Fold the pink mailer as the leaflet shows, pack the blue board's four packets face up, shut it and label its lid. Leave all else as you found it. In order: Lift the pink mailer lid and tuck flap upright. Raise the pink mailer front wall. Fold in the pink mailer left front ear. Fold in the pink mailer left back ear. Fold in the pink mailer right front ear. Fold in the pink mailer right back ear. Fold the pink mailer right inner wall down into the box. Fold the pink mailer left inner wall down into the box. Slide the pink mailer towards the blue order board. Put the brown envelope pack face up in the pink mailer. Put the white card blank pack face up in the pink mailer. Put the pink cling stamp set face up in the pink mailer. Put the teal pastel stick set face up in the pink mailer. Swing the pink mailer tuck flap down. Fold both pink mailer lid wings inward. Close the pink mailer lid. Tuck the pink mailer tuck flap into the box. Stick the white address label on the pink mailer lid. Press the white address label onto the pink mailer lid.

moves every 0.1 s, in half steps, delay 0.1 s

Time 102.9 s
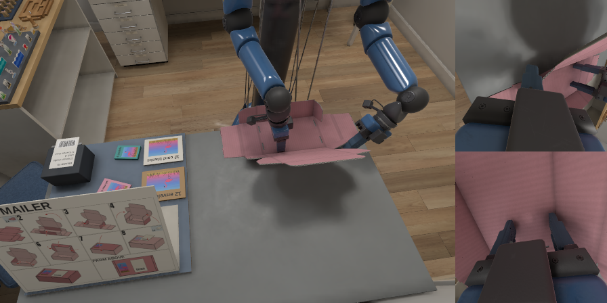C560 R542690371517599502512500401062e505617443 L595680358447581476415449514000e613617449

L436498548488504458500
L435508522489504462500
L437516503489504465500
L442522486490504469500
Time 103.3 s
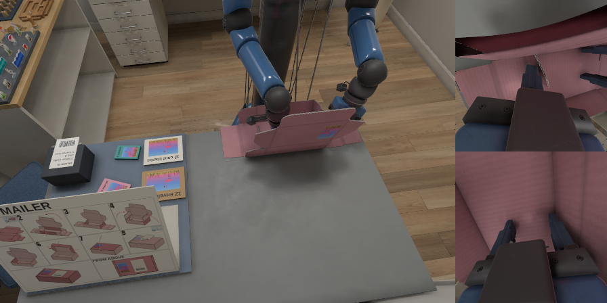C560 R542690371517599502512500401062e505617443 L583679370474591469404480520000e613617466

L449526472492504475500
L462526467497502484500
L476524468
L488516476500500500500
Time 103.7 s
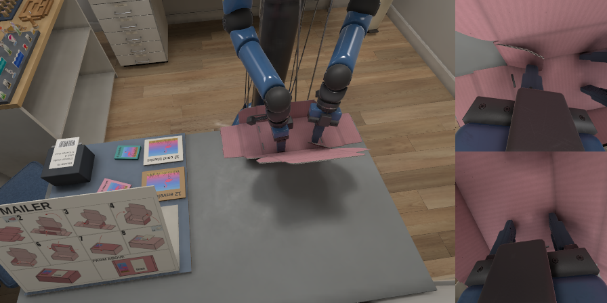C560 R542690371517599502512500401062e505617443 L572684366492593464403500523000e611617458

hold
L494492508
L486476527
R497506503 L479458538
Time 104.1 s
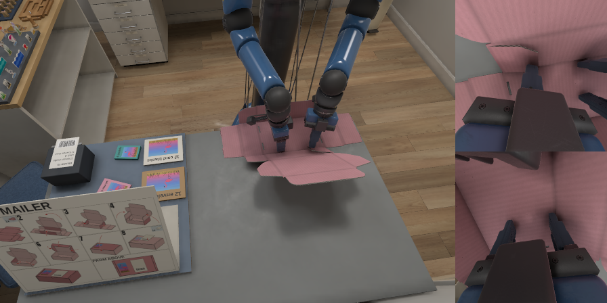C560 R542690371517599502512500401062e505617443 L570685364492593463403500522000e610617456

R495488504500498500460 L476446540500502500540
R488462517503512500460 L483462535502514499540
R478440536505534503460 L492490528505532496540
R463436559505548506460 L497506518505546493540
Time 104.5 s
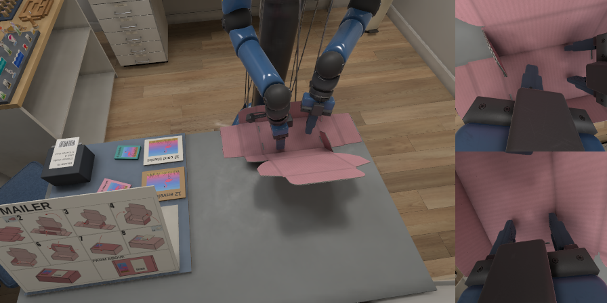C560 R541686372517599502508501400058e504617446 L565676373490593464404501527000e613617462

R452442574506552508460 L500510513505552493540
R441454583508554506471 L502516506506554492540
R432466587506556508500 L503520500505556491534
R427484587506560511500 L502522496505558491500
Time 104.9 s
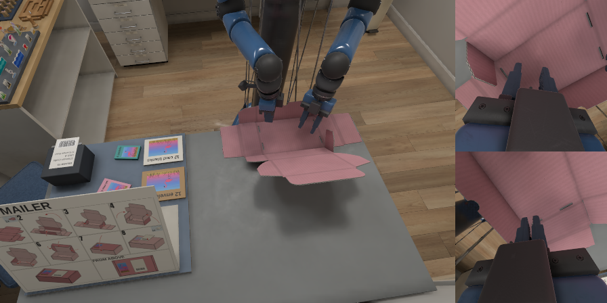C560 R531673388513599501470505405001e498615463 L565678376483595473421504561042e613617462

R426502583506562511500 L503522495508558491500
R431526565505562509500 L503524495508556491500
R443548537503560510500 L503524495506554492500
R459558510502552512500 L502522496508550494500
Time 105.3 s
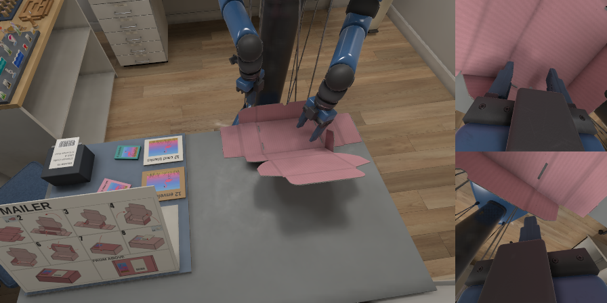C560 R515674405506600501429505429000e497609483 L566683375481597486456504589062e610617455

R475560489499540508500 L502522496509546495500
R489544486499524506500 L500524497506532495500
L499526498
R498502501 L500524500
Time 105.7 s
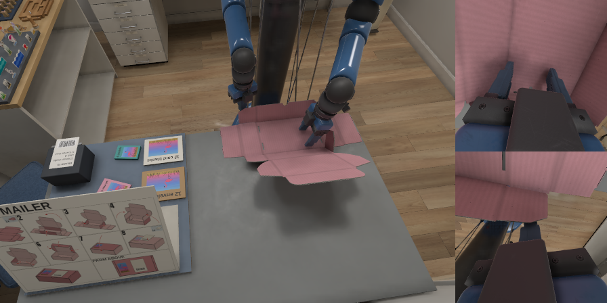C560 R509686405500600500411500455000e500609483 L566688374482598498487500599062e607617448

L501520502500500500500
R501500502500500500500 L503522503
hold
hold
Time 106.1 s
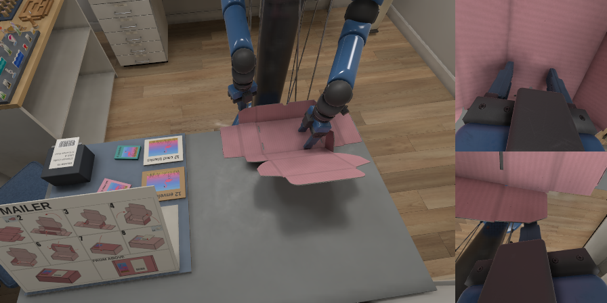C560 R509686406500600500411500455000e500609483 L566690374483598498488500599062e606616446

L501522504
hold
hold
hold
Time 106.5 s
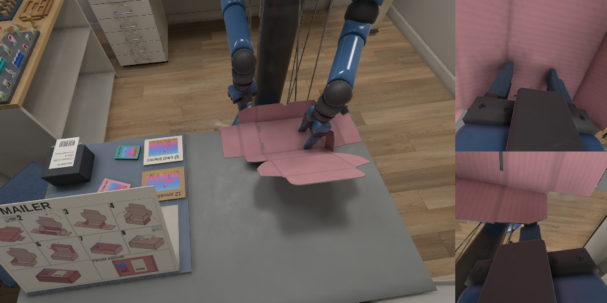C560 R509686406500600500411500455000e500609483 L566690374483599498488500599062e606616447

R501500494
hold
hold
R507484468
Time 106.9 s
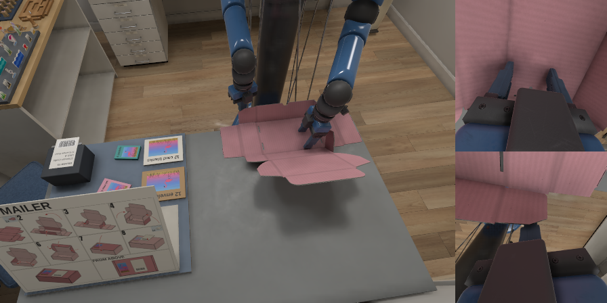C560 R509686405500600500411500455000e500609482 L566690374483599498488500599062e606616447

R514468439
R523466424
R531474422
R550488438
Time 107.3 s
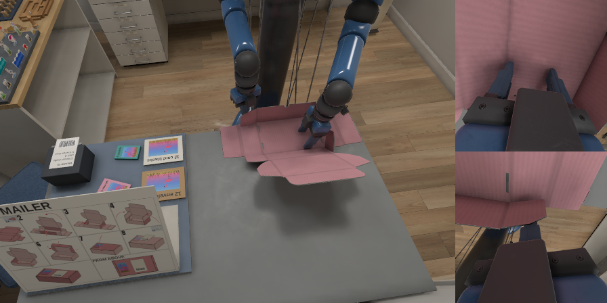C560 R512680395500600500411500455000e500613473 L566690374483599498488500599062e606616447

R569500458
R571510482
R564516499
R551520512
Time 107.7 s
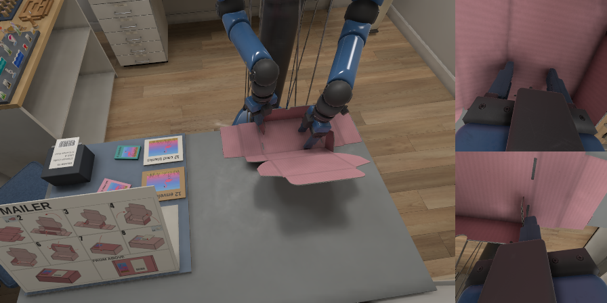C560 R525680386499600500411499455000e499616460 L566690374483599498488500599062e606616447

R541520518
R529522525
R520522527
R514524520
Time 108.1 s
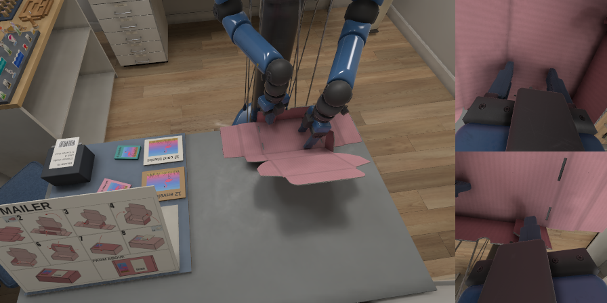C560 R534682389499600500411499455000e497616459 L566690374483599498488500599062e606616447

R508520509502500499500
R503484487
R497458474500502497500
R474438454497512481500
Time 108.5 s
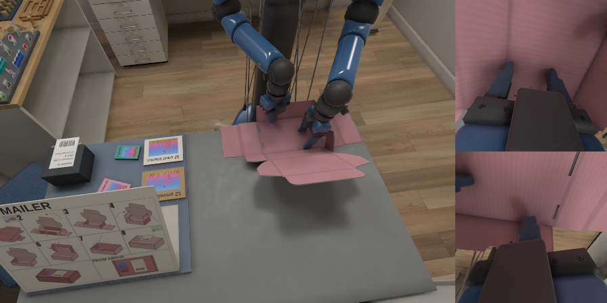C560 R536683391500600500411500455000e496616459 L566690374483599498488500599062e606616447

R449432436498520466500
R438452416498520460500
R436476395496518461500
R440500381496514464500
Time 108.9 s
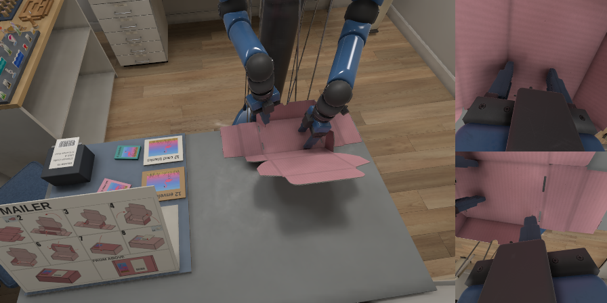C560 R527670378522598497408519465000e502616458 L566690374483599498488500599062e606616447

R446520379496508467500
R454536382496504470500
R461546390497502474500
R474550410498498478500
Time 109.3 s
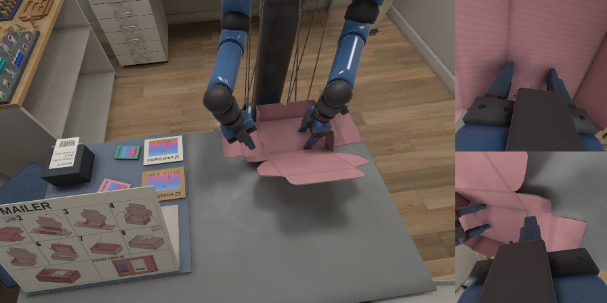C560 R515674353547588492414542471000e502617435 L566690374483599498488500599062e606616447

R487550428499496480500
R498548444499496483500
R524536472
R544522503
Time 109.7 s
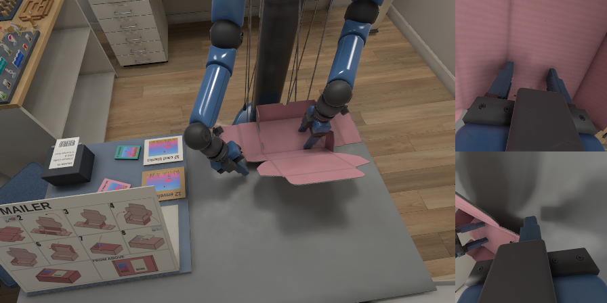C560 R511684336561579492423556468000e495611413 L566690374483599498488500599062e606616447

R532512520
R509498526
R501474536
R504458549497500503500
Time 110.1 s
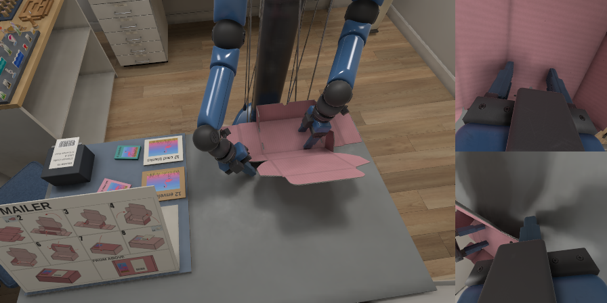C560 R517686339561579492423556468000e498613417 L566690374483599498488500599062e606616447

R511464566490498516500
R518476584485496528500
R533486577481496534500
R549496558478496536500
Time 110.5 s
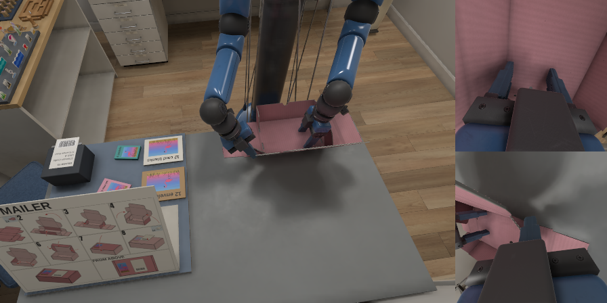C560 R518678353551585486418543463000e503617439 L566690374483599498488500599062e606616447

R558508538480496535500
R561516520481496531500
R559524503483496527500
R554530489485496523500
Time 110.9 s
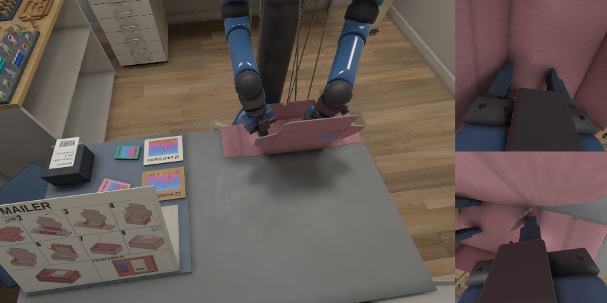C560 R530679363527592473411513457000e502616457 L566690374483599498488500599062e606616447

R543532480490498513500
R531528477
R517520483
hold
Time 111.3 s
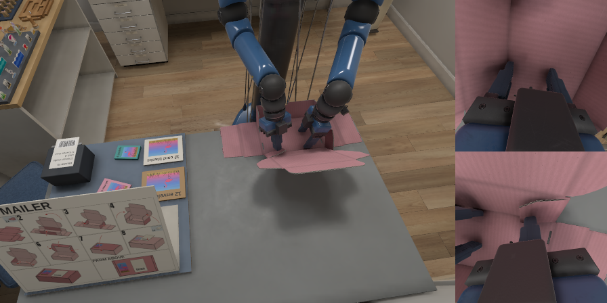C560 R540685360517593466411500455000e501617453 L566690374483599498488500599062e606616447

R503492510
R505476527
R508460540 L501508504
R510446546501498502540 L503490503500500500506
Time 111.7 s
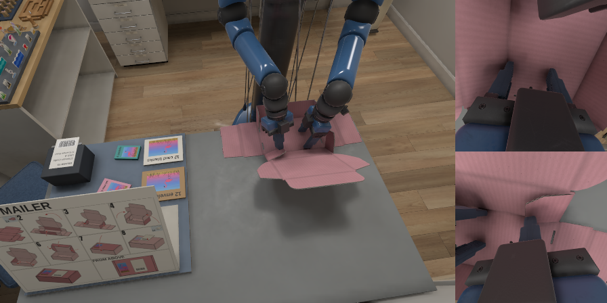C560 R541683362517593466411500455000e500617455 L566690374483599498488500599062e606616447

R491444533504486507540 L508458506496502498500
R465450514507470518540 L515424511491504495500
R440464503509458521540 L534414519490504491500
R422482500511452522540 L555416522491504489500
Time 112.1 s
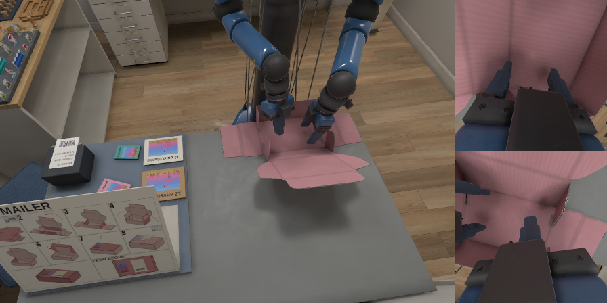C560 R538671369515594471417496445003e498616460 L568681375485599495490504599068e608617451

R409498497511450522540 L579434523491504489500
R401512496511450519536 L599454525494504489500
R398526496511450517500 L610480526498504488500
R399534498511450517500 L614506525501502489500
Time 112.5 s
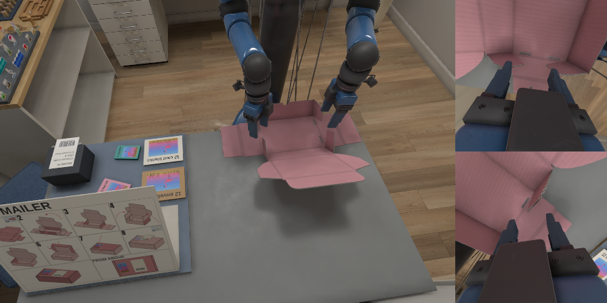C560 R519670369509598483444491418061e502616458 L584666380492599489494511599068e612617462

R399540498510450515500 L613530523505502491500
R402544498511448514500 L608546520509502492500
R411546499510448512500 L595560517512500493500
R422546500509450511500 L578570513512498493500
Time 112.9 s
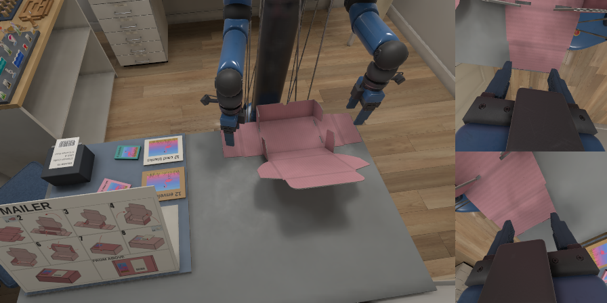C560 R497678369503600494481494402068e505617452 L609671385498600492497507600068e611617469

R438542500510454509500 L560570510511498494500
R453534500509460508500 L543564508510500497500
R473522502504474505500 L525544505507500496500
R488508502501490502500 L510516502
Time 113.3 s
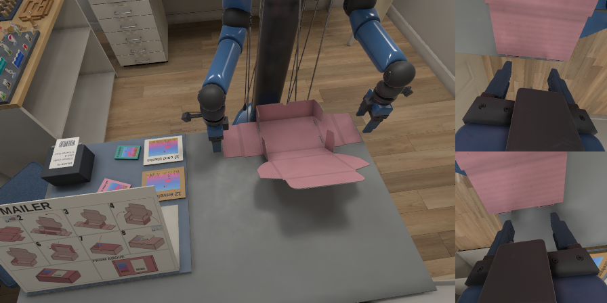C560 R483687369498600501516502401068e504617445 L622686387501600501497499600068e610617465

L501502502
hold
hold
hold
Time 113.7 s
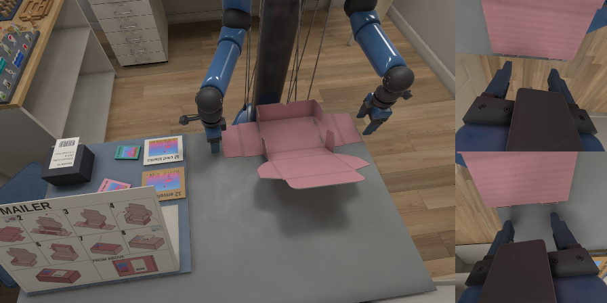C560 R482688370498600502521502402068e504617445 L624688387503600502496498600068e610617464

hold
L503500500
hold
L501500502
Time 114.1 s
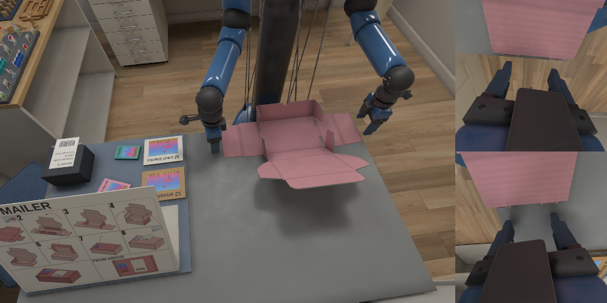C560 R482688370497600502521503402068e504617445 L624688387503600502496498600068e610617464

hold
hold
R498506501 L499506498
R498512501 L496514498
R500514503 L493512498
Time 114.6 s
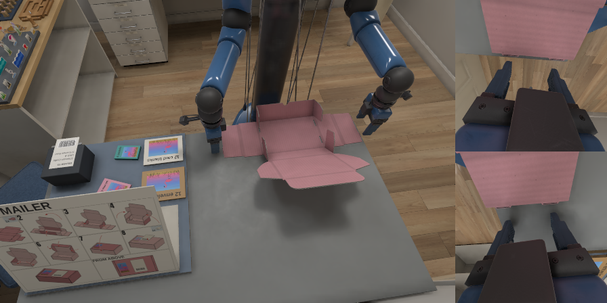C560 R482689370497600502521502402068e504617445 L624689387503600502496498600068e610617464

R504514505 L490504498
R504510505 L487500497
R505506503 L483500498
R508506504503500500500 L482504497500504503500
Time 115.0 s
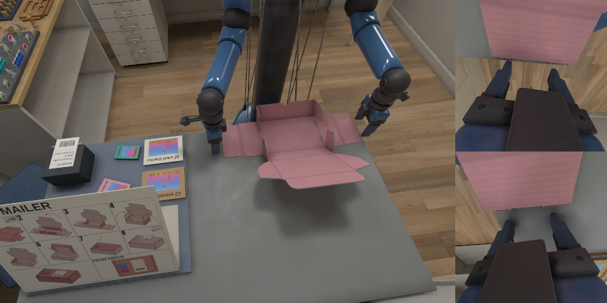C560 R482691370497600501520502402068e504617445 L623690387504600502495498600068e611617463

R507506502 L482508497
R504506502
hold
L483508498
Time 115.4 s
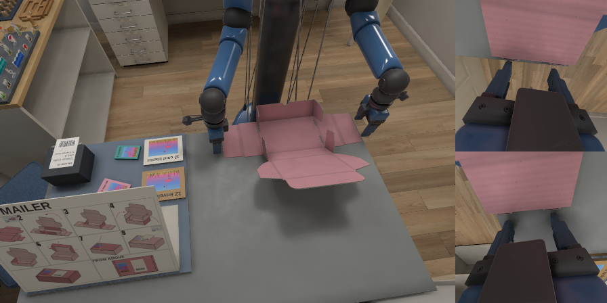C560 R483691370496600501520502402068e504617445 L623691387505600502494499600067e611617463

hold
R501506502 L486506499
R507506502 L497504500
R513506503 L510500502
R515506503 L514504501
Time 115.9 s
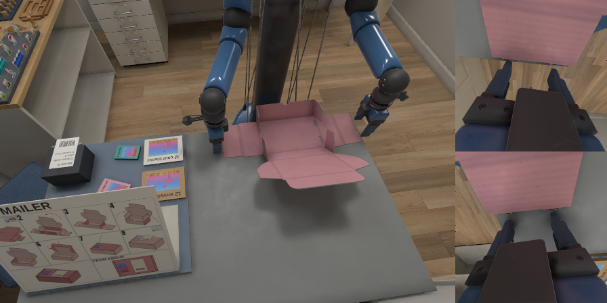C560 R483691370496600501519502402068e504617446 L623691387504600502495499600067e610617463

R518506506 L508506501
R521506506 L504506499
R518506506
R511506504
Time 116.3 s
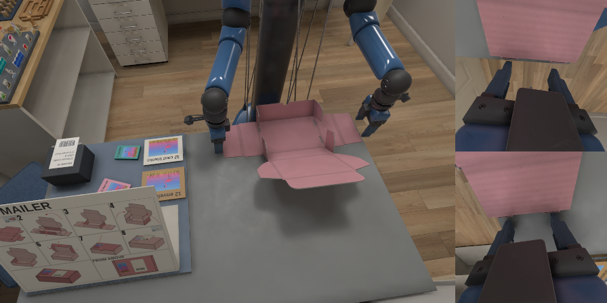C560 R485691371496600501519502402068e504617447 L624692387503600502497498600068e610617463

hold
hold
hold
R511506504 L493500498
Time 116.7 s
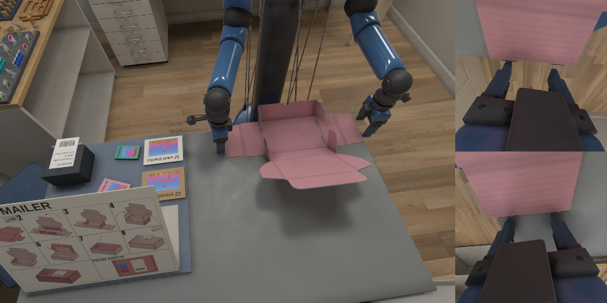C560 R487691371497600501519502402068e505617447 L625692387503600502497498600068e610617463

R517506504502498499500 L487498497
R517502504497498497500 L490496498496500501500
R517496504491498495500 L490490498488502502500
R517484504484498493500 L486482499481502503500
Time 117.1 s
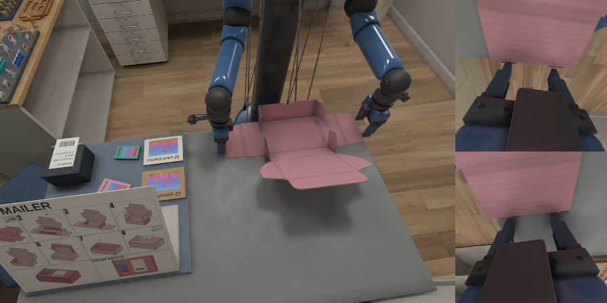C560 R487691371496600500518500402068e505617448 L624691387504600501496499600067e610617464

R518474506481498493500 L480472498477500504500
R525462508486504493500 L474462500481494503500
R533452509492510494500 L467452501491490502500
R538444505498508494500 L465446498
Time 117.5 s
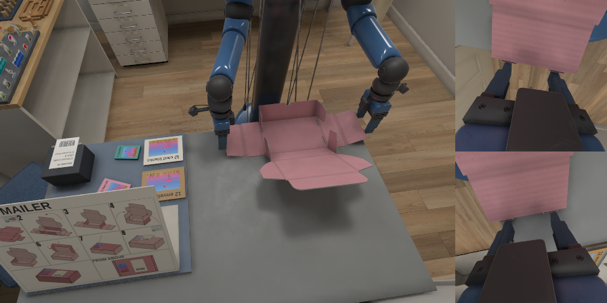C560 R489685371497599487515488402068e506616456 L622685386505599487491514599068e609616472

R534440503 L467440491500500503500
R539440504 L461438494
R548440504 L454440494
R560446507 L440448493
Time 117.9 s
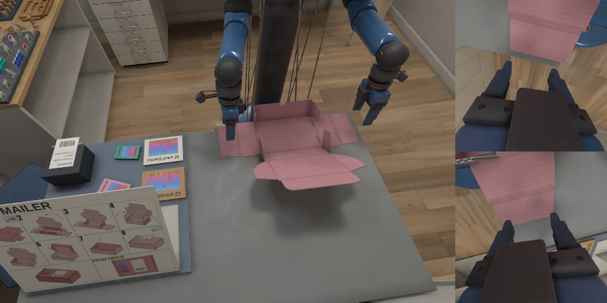C560 R498672372499599486511486402068e506616460 L614672386504599486488514598068e611616474

R574456511 L424456490
R588472512 L410472489
R586488509 L413486489
R518498500 L482498497
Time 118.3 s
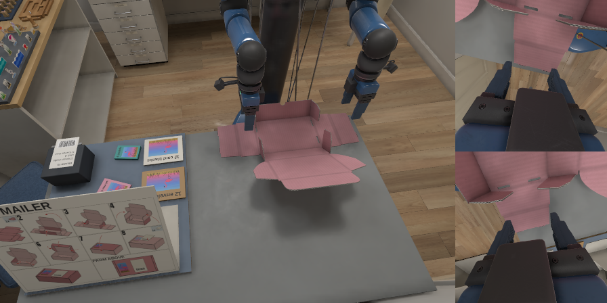C560 R514662375499599486511486402068e501616460 L597662384504599486488514598068e614617468

R441506492 L559506506
R411520490 L591520513
R413534492 L590532514
R414550491 L580540512
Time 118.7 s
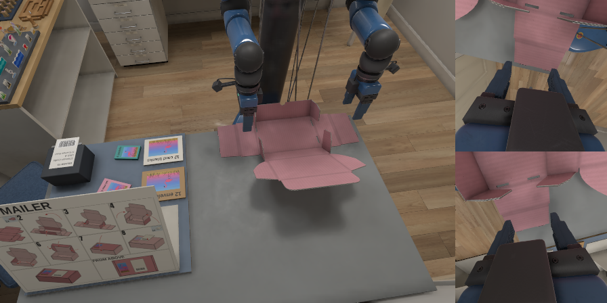C560 R508663373500599486511486402068e503616461 L604663384504599487488514598068e613616471

R421558490 L567536509
R450540492 L537496503
R481514495498504501482 L503456500502500499526
R483504496499530498500 L475456495506500501500
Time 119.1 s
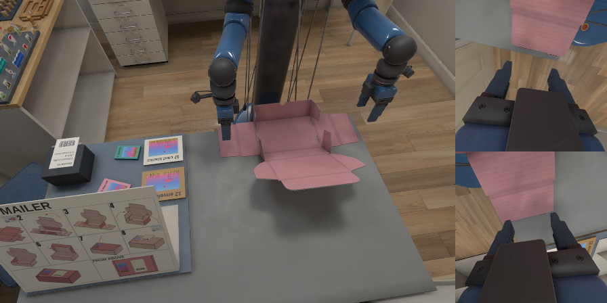C560 R493673372500599486511486402068e507616459 L617668386503599486488514598068e610616474

R476502496499560493500 L457474489511500501500
R478504492501572489500 L449488485513502503500
R482508491500572487500 L448494484510502502500
R488508489500572487500 L445498483510500502500
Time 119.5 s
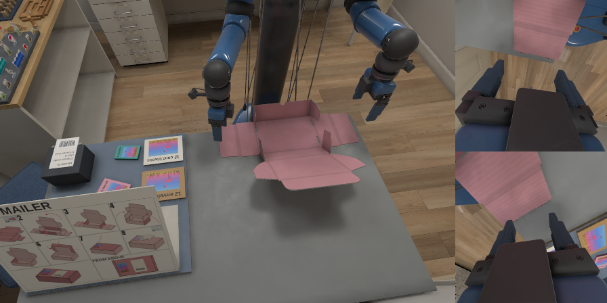C560 R488674371500599486473486405055e507616457 L609661384503600493489507599094e612617467

R494506492501572489500 L445500483510500502500
R498506494501574489500 L446504485510502502500
R501506494500572490500 L447508487511502504500
R502506493500568490500 L451510488511500504500
